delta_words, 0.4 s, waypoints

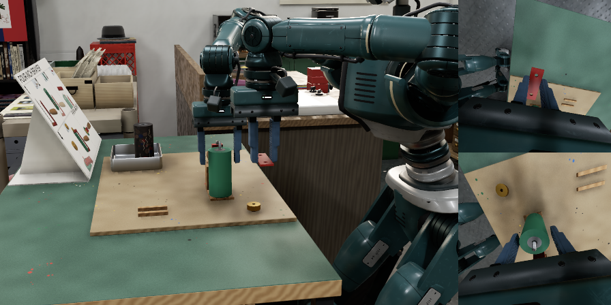R -23 328 1177, 0 100 0, -99 0 -15, 63. L 59 266 968, 0 100 0, -99 0 -15, 23. Base. Camera 427, 0 26 97, 100 1 0

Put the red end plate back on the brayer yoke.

R up 4 open 9 L right 0 close 11 B500500500
